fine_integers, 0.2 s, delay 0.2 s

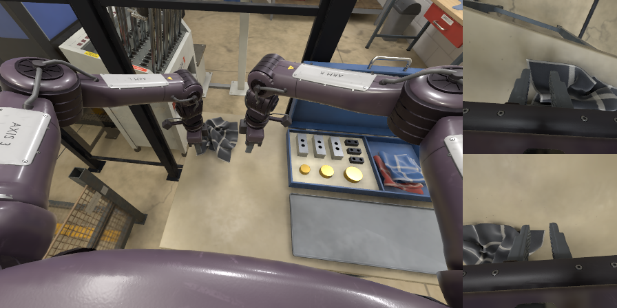R 536 -2 106, 0 10 -99, -100 -10 -1, 26. L 562 192 35, 0 0 -100, 98 21 0, 26. Base. Head 7 56. Camera 129 10 647, 56 7 -83, 12 -99 0
53577,-207,10631,-22724,20604,1099,2598,56164,19184,3501,19749,24401,-7,2621,0,0,0,1205,9692

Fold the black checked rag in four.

53574,-211,10647,-22724,20604,1095,2598,56200,19288,1678,19376,24697,-15,2621,2,12,0,1201,9693
